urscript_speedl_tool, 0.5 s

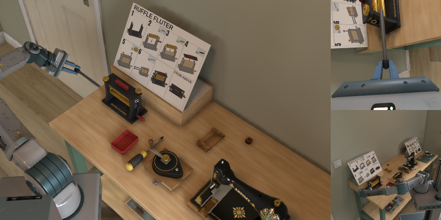R -395 1192 1276, 70 67 26, -48 71 -52, 17. Base. Camera 1305, 0 75 66, 100 0 0

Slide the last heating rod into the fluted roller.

speedl(in_tool([-0.044, -0.059, 0.067, 0.00, 0.00, 0.00]), a=5)
rq_move(255)
set_base([0.000, 0.000, 0.000])
